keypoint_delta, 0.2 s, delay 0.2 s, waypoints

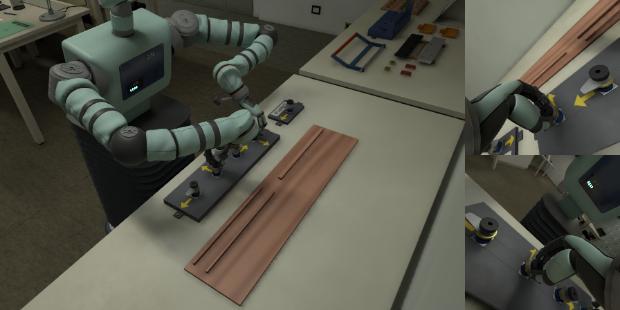R -82 741 836, 0 100 1, -75 -1 67, 20, tips 13 24 104, 20 57 105, 6 55 105. L 37 742 1007, 0 100 -1, -90 0 44, 23, tips 13 -21 104, 20 -57 105, 6 -56 105. Base. Camera 795, -3 65 76, 100 5 0

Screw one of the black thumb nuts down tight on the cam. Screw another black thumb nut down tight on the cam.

R498501500476500504524500493t500508498i499496499m500495499 L499501500527499503473499502t501488497i499506499m500506498 B500500500
